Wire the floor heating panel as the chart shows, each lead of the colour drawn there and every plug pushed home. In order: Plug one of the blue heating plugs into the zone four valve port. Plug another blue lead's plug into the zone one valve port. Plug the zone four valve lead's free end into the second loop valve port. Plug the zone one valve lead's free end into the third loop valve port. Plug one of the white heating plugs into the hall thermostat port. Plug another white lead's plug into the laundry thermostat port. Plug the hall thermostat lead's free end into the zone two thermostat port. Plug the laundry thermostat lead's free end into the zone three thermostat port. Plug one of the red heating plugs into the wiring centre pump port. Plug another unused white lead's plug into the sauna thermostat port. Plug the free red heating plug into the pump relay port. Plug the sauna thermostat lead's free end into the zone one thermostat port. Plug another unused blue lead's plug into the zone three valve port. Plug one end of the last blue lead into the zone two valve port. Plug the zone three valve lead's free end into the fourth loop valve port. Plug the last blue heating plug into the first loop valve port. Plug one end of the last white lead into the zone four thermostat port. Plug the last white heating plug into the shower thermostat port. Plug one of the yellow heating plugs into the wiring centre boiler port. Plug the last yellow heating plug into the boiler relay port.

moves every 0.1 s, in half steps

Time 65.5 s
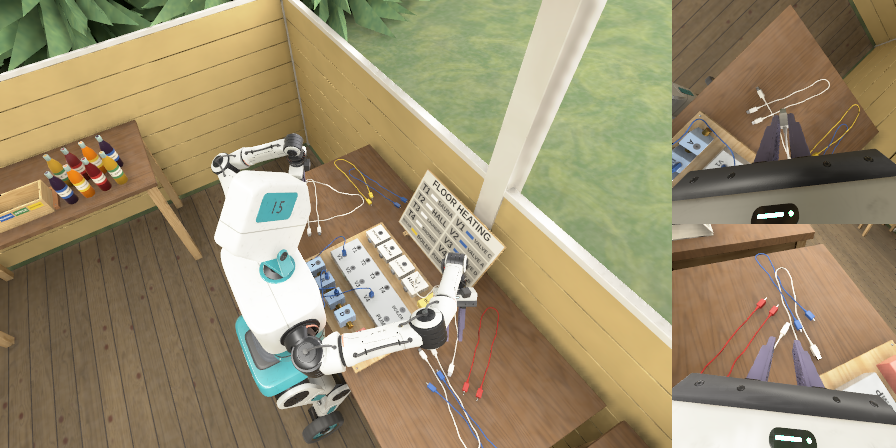C553 R570820363497577436400500504033e539742344 L442784514498597522513478597015e375749508

L531406494522520457500e474514488
R500500500500500500500e501502498 L533386491526524450500e481520490
Re500500500 L529382492527522452500
L526376495528520456500
L517378495527518462500
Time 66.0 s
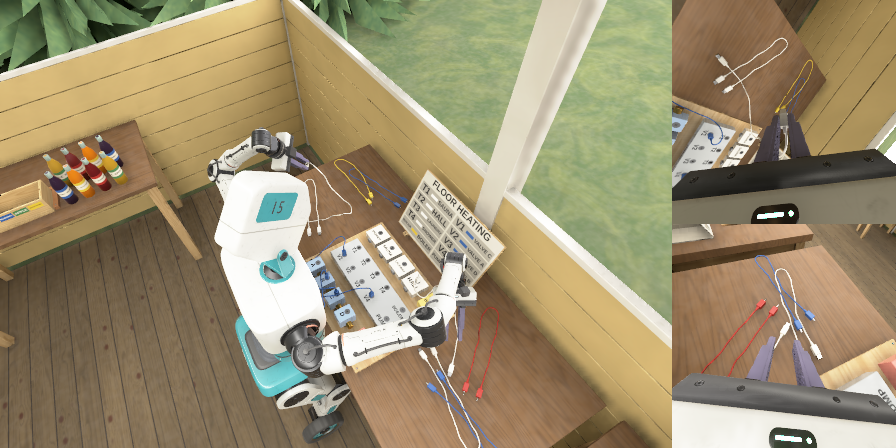C553 R570821363497577436400500504033e539742344 L450754512543580541516449585015e371752505

L512380497524516465500
L506378500523512467500
L502376501524510471500
L500376500524510471500
L500376500524510471500
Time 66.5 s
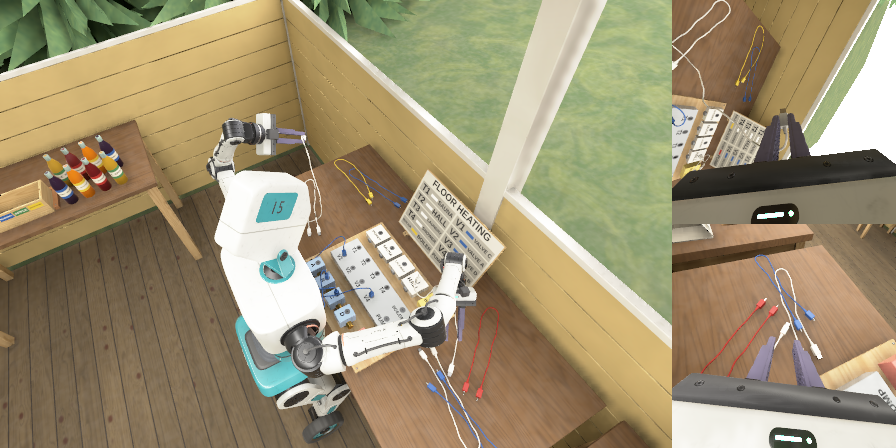C553 R570821363497577436400500504033e539743344 L452720512569553549507428569015e372746506

L501376502525508471500
L502378501525508471500
L502376499525508471500
L500376500525506471500
L500376500525504471500
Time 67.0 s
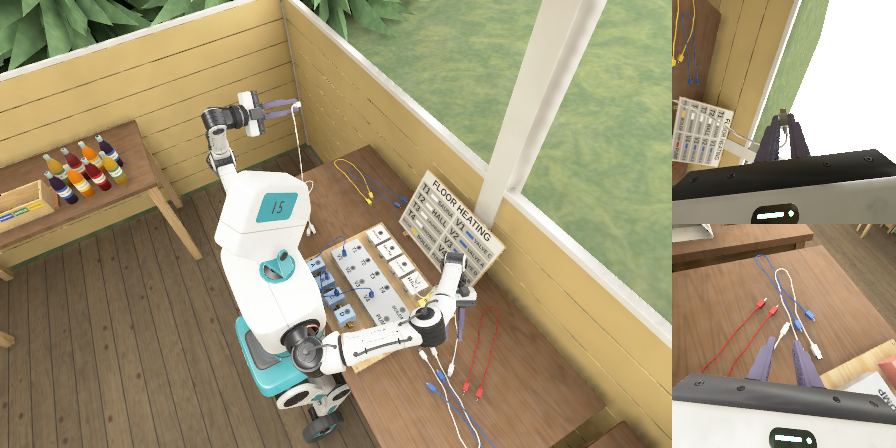C553 R570821363497577436400500504033e539743344 L452686512583520552490414550015e376738507

L500378500525504471500
L500382500526504473500
L501394502523502476500
L501412502519500479500
L500434500514500484500
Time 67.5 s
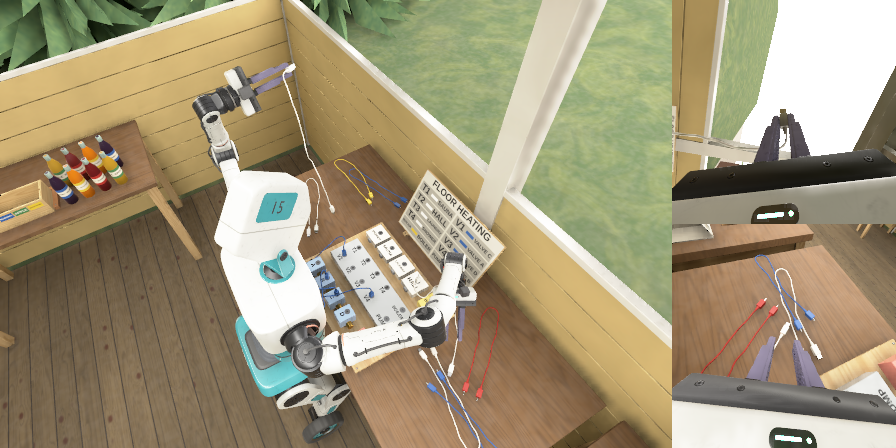C553 R570821363497577436400500504033e539743344 L452655512586489550471410531015e381731507

L500458500510500489500
L500478500504500493500
L500492500
hold
hold
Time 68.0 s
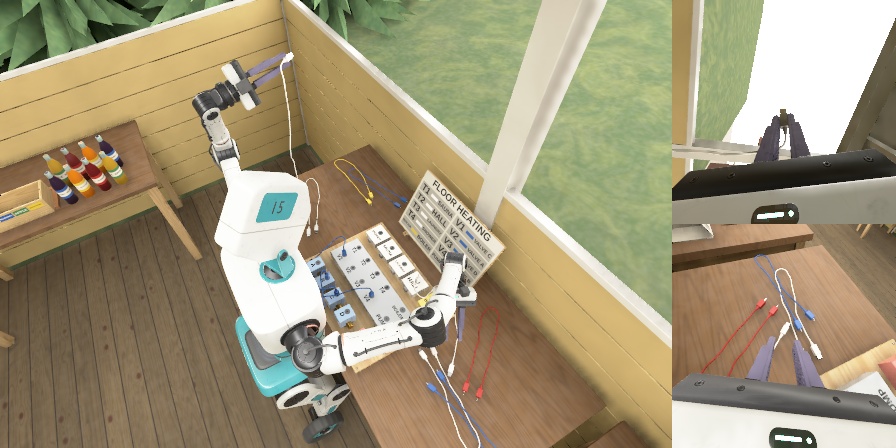C553 R570821363497577436400500504033e539743344 L452649512585482550465410527015e382729507

hold
hold
hold
R501500498
hold
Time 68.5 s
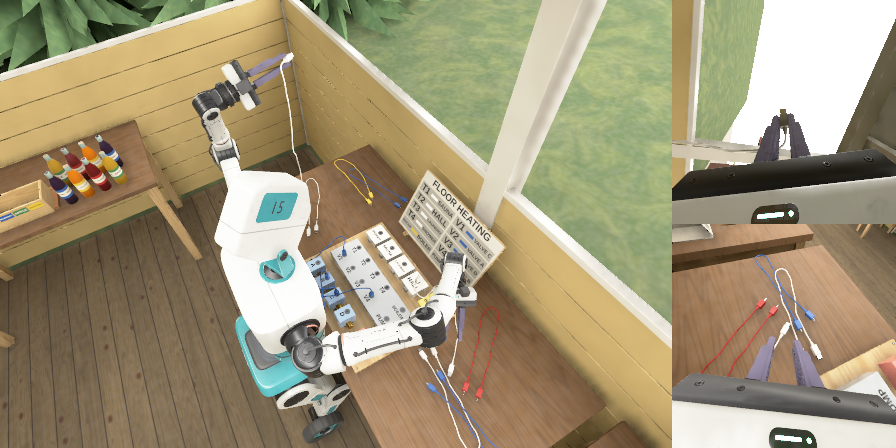C553 R570821363497577436400500504033e539743344 L452649512585482550465410527015e382729507

hold
hold
hold
hold
hold
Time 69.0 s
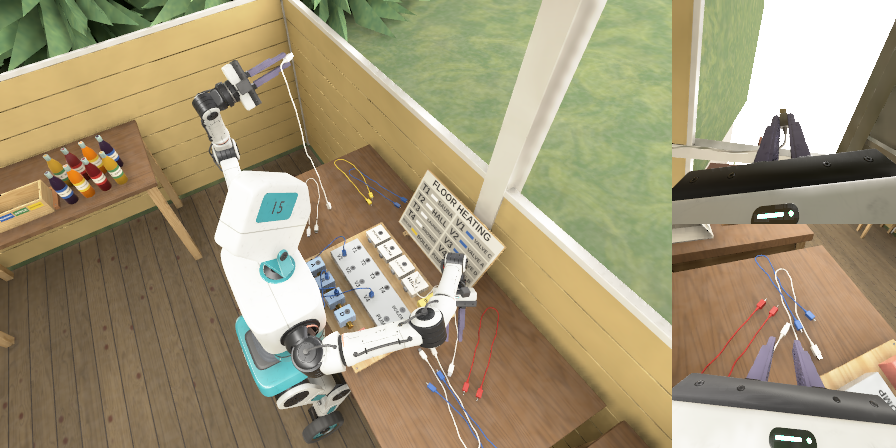C553 R570821363497577436400500504033e539743344 L452649512585482550465410527015e382729507

hold
hold
hold
hold
hold
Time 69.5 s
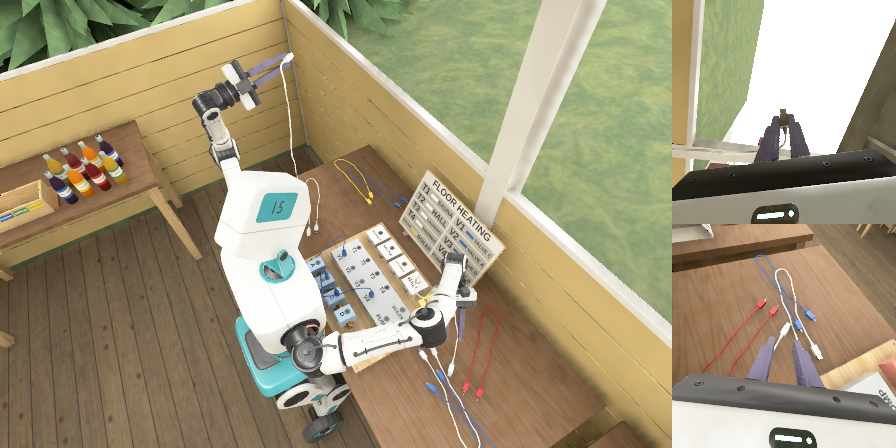C553 R570821363497577436400500504033e539743344 L452649512585482550465410527015e382729507

hold
hold
hold
hold
hold
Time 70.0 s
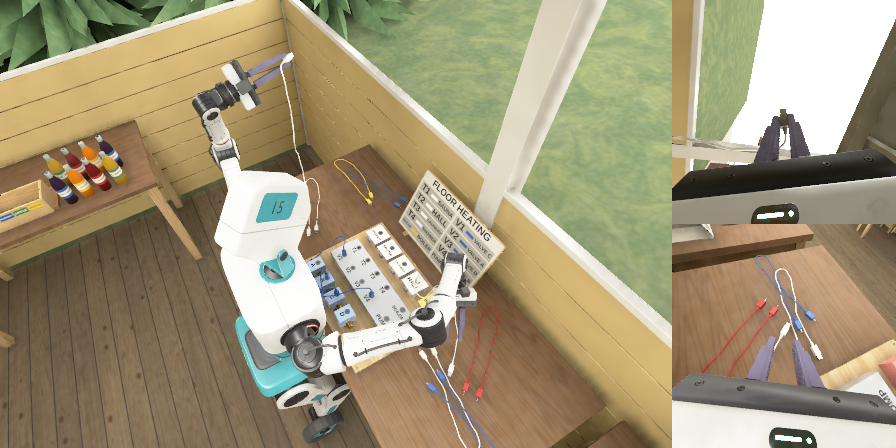C553 R570821363497577436400500504033e539743344 L452649512585482550465410527015e382729507

hold
hold
hold
hold
hold
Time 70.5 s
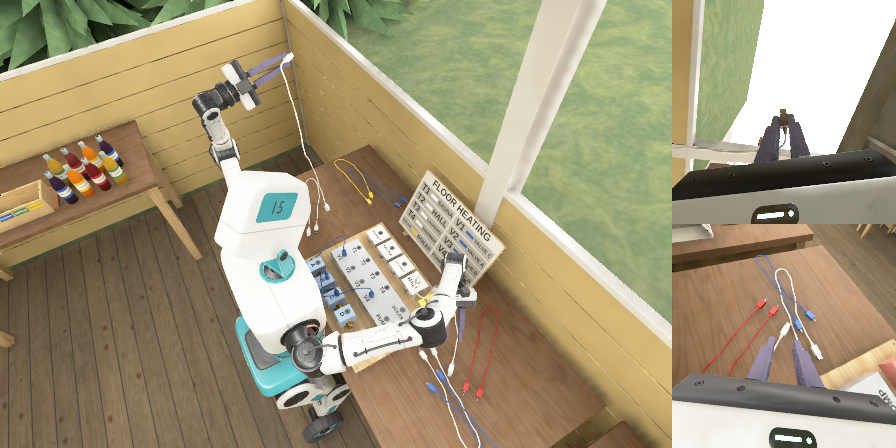C553 R570821363497577436400500504033e539743344 L452649512585482550466410527015e382729507

hold
hold
hold
hold
hold
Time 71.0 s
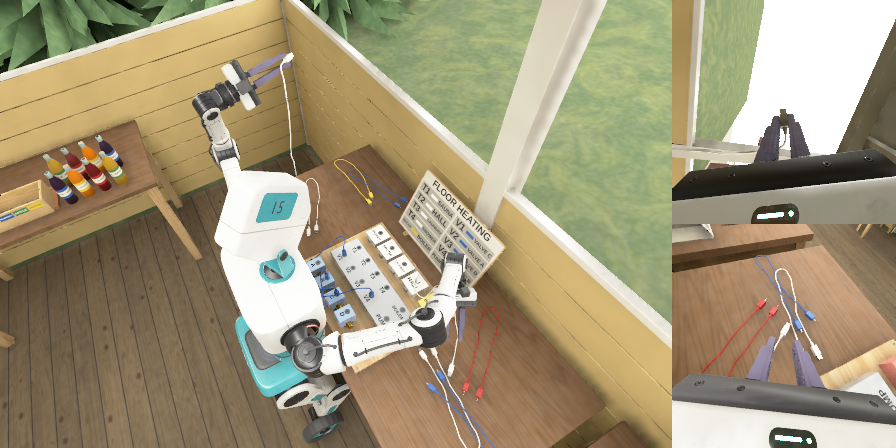C553 R570821363497577436400500504033e539743344 L452649512585482550466410527015e382729507

hold
hold
hold
hold
hold
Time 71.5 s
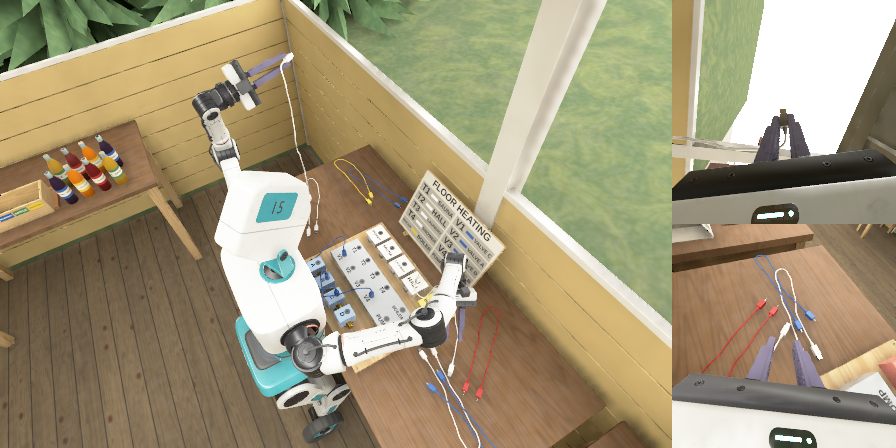C553 R570821363497577436400500504033e539743344 L452649512585482550465410527015e382729507

hold
hold
hold
hold
hold
